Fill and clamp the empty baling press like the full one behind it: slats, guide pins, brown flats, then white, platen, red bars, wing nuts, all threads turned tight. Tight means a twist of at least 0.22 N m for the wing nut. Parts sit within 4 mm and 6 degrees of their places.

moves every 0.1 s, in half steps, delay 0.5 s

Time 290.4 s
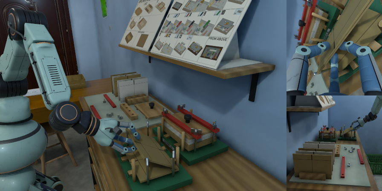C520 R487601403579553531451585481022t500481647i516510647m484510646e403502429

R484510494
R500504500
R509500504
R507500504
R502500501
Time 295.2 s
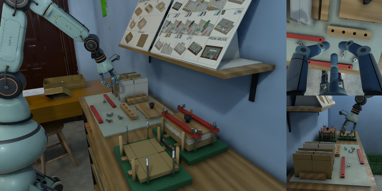C520 R455579535532592522512519403024t500480647i517510647m483510646e370473490

R511506605492486494500
R515508604495488495500
R521510604495490495500
R522510600497492495500
R520506582499494496500
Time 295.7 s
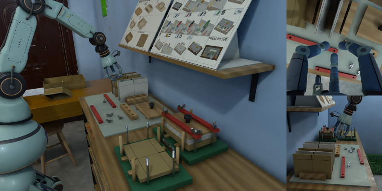C520 R455579561533593517529507405024t500480647i517510647m483510646e378479503

R515502558499496498500
R508500529
hold
hold
hold
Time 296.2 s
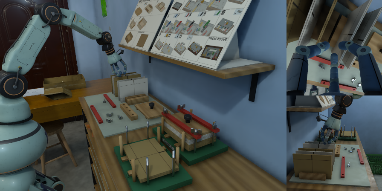C520 R461581591536592515538500408024t500480647i517510647m483510646e386492520

R504516501502496499500
R509532502
R513538503499498498500
R514534505499498498500
R512532505
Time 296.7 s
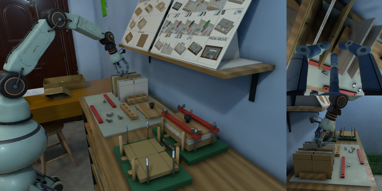C520 R462581594536592515539500408024t500480647i517510647m483510646e387494522

R510526506
R505516503
hold
R500500500
Rt500506500i495497500m504498500
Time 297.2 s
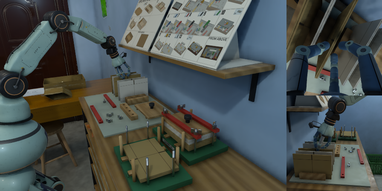C520 R465590595536592516541500409024t500480647i517510647m483510646e391498524

hold
Rt500506500i495497500m504498500
Rt500506500i495497500m504498500
Rt500501499i495497499m504498500
Rt500500499i494496499m504497500
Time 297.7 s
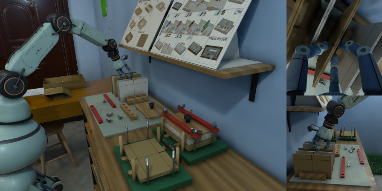C520 R466592596536592516541500409019t500483647i515508647m484509647e392499525

Ri494496499m500499500
Rm499500500
Rt500505498i497497497m504498498
Rt500509496i493494494m510494495
Rt500513494i489491491m514492492
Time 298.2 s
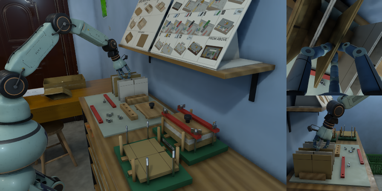C520 R466592596536592516541500409010t500486647i509506647m489507647e392499525

Ri489491492m511493493
Rm508493494
Ri490491493
hold
hold
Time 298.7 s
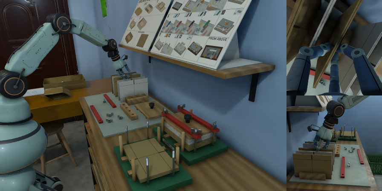C520 R466592596536592516541500409003t500487646i506505646m493505645e392499525

R500472500
R496444499i491490493m507492495
R479428499497498495500
R458426497495498489500
R441426487496498486500
R433424472500498485500
R447422450508504492500i492489493
R471422431515510500500
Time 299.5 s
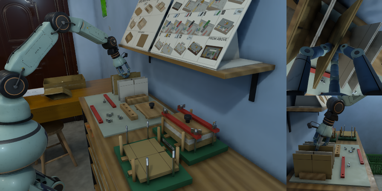C520 R465584596537592516542499409003t500487646i506505646m493505645e388495523

R495430419521514509500
R509440411524518512500i488492492m510494493
R518454404522520513500
R523468399518520512500
R529480397515522510500
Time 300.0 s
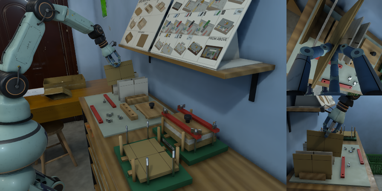C520 R451563588546587518541498409003t500486647i506504646m493504645e373479507

R530490395515522510500
R531498392513522509500
R532502394512524505500
R530504397511524503500
R530506395511524501500
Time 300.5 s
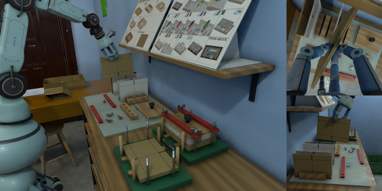C520 R455549559541586529521522405003t500487647i505505646m494505645e364471489

R529508393511526501500
R529508393511528501500
R528510395510528499500
R526510396510526497500
R524510394510528497500
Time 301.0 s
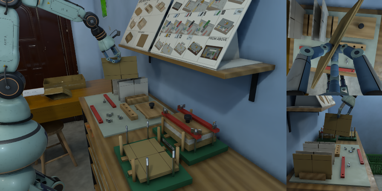C520 R463550530544584531500535406003t500487647i505505646m494505645e358469483

R523512392510530497500
R525512392511530495500
R526512394511528495500
R524514396511528495500
R524516396511528493500
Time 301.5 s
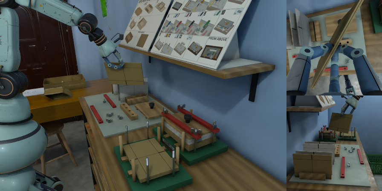C520 R471552501552581528477545414003t500487647i505505646m494505645e358469482

R524516394511530493500
R522516395511530493500
R522518395510530491500
R522518397511528489500
R522518397511528489500
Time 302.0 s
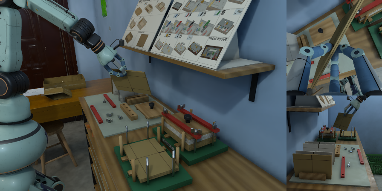C520 R478556471562575522458556429003t500487647i505505646m494505645e364470480

R522520395510530489500
R520522397509530487500
R520524397509530487500
R520528395507528488500
R519530400505528488500
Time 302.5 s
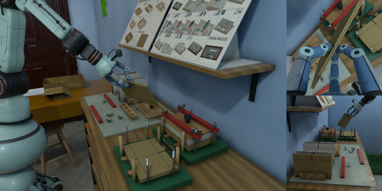C520 R484560442573567512446567449003t500487647i505505646m494505645e374472472

R514526420504522491500
R508520444502516493500
R504510470
hold
R501498502498502501500
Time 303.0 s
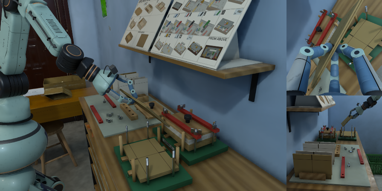C520 R489566415580559498443576468003t500487647i505505646m494505645e385478459

hold
R501500502
R502504501
R507518502498502499500
R509536504497502497500
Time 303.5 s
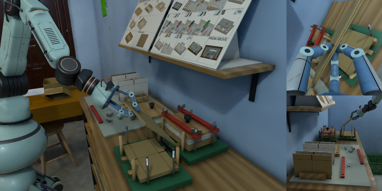C520 R490570404582556491443578475003t500487647i505505646m494505645e388480456

R509558504498502499500
R509574504
R507576504
R505566503
R504546501
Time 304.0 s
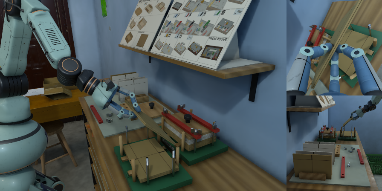C520 R492573405583555489444579474003t500487647i505505646m494505645e391482455

R502528501t500508496i491494495m507495496
Rt500503499i497498499m503498499
R498502501t500499500i501500500m499501500
R498498499t500497500i503501500m497501500
R499496498502498499500t500495499i504502499m496502499
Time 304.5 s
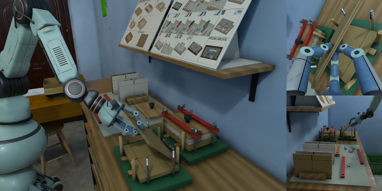C520 R494591406582555488444578474003t500487647i505505646m494505645e401489450

R499496498509490502500t500494499i509504500m494503500
R497498495516482504500t500497500i509504501m494503502
R495500491518480506500t500500501m495502502
R496500493519478507500t500501500
R497500495519478507500t500501500i501500500m498500500
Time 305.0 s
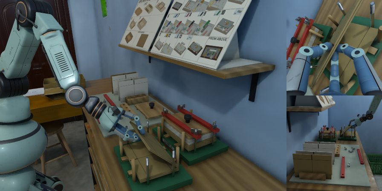C520 R493592406583555489444579474009t500483647i508506646m491506645e401490449

R494502493518480506500
R485516491520480499500m499500500
R476530488521482492500
R474542486515488488500
R476548488509496485500
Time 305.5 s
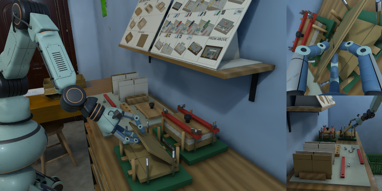C520 R493592405580559511444579476022t500481647i516510647m485509646e401493441

R480552493505500488500
R484548494504500491500
R484538494
R480526493
R477516492
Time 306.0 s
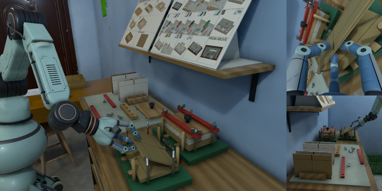C520 R487600403580551532453586481022t500481647i516510646m484509646e403503428

R479512491
R493506498
R509502504
hold
hold
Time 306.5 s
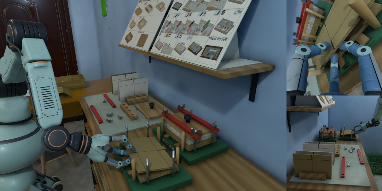C520 R482609401582547532457588483022t500481647i516510646m484509646e404509422

hold
R479480491
R460462490t500499500i501500500m499501500
R448450514497494503500
R445444544489486507500
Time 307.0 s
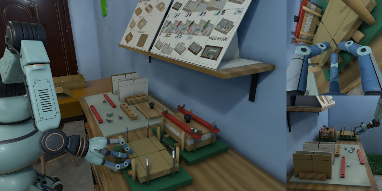C520 R482610401582547532457588483022t500481647i516510646m484509646e404509422

R451448571486482508500
R460456589484480510500
R468464598483478513500
R473470602483476513500
R479474607482474511500
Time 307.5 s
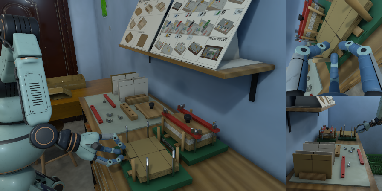C520 R471600404580550534455587477024t500480647i517510646m483510646e397498426

R483476608480474511500
R487480607480476511500
R488482609482476511500
R490484608482476511500
R490486608482476509500
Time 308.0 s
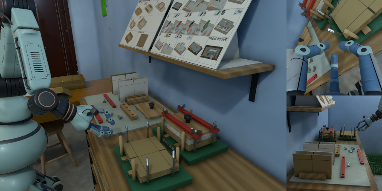C520 R462591430567563539454576455024t500480647i517510647m483510646e389482448

R490486610484476508500
R491486608483478507500
R491488608483478505500
R490488608485476504500
R490490608485476504500
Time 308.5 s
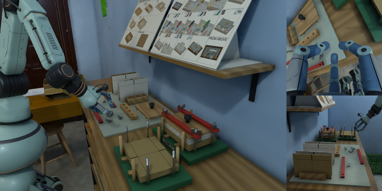C520 R459587457552576539459563434024t500480647i517510647m483510646e379474469

R491490606484478502500
R491490606486478502500
R490490608486476502500
R490492610485476500500
R490492608487478497500
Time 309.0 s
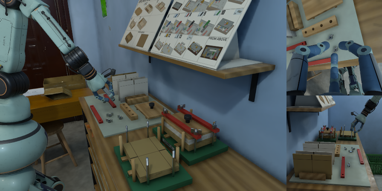C520 R456584491539585535473547416024t500480647i517510647m483510646e369471480

R490492608489478497500
R490494610489476497500
R490496608487476497500
R490494610486478495500
R490496610488480495500
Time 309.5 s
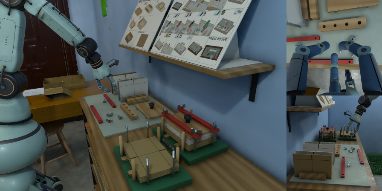C520 R453582521532590530492534406024t500480647i517510647m483510646e367471486

R490498610488480495500
R492498610488480495500
R494498611488482495500
R498500610488484495500
R503500611488484495500
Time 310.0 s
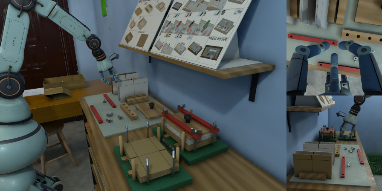C520 R450580551529592524513521403024t500480647i517510647m483510646e372474495

R508500610489486497500
R513498610491488498500
R518500607494490500500
R521502604494492500500
R519504588496494499500
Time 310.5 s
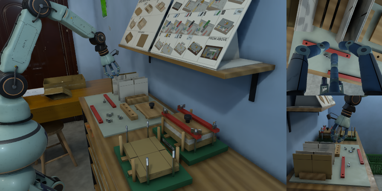C520 R449580578530594518529509405024t500480647i517510647m483510646e380483511

R515506564498494501500
R511502532
R505500509
hold
hold
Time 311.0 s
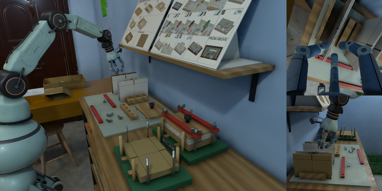C520 R454580607529595512538500407024t500480647i517510647m483510646e388503532

R502516501499498498500
R505532503
R507538502
R509534504502498499500
R509532504
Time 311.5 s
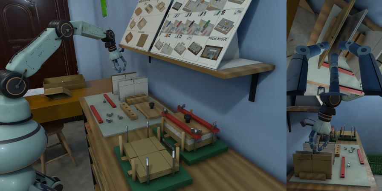C520 R455581613528595512540500408024t500480647i517510647m483510646e389507535

R509528504
R505516503
hold
hold
Rt500505500i496498500m504498500
